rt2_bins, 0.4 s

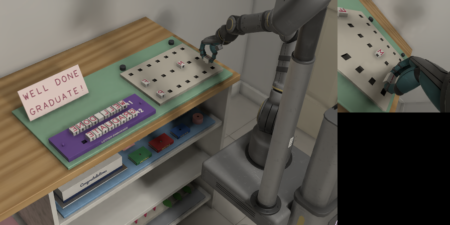R 513 -174 75, 0 0 -100, 100 3 0, 24, tips 13 21 104, 18 58 105, 4 58 105. Base. Camera -519 987 1146, 55 -51 -66, -66 -75 3

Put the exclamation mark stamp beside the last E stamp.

0 147 188 130 128 128 128 226 128 128 128 128 128 128 128 128 128 128 128 128
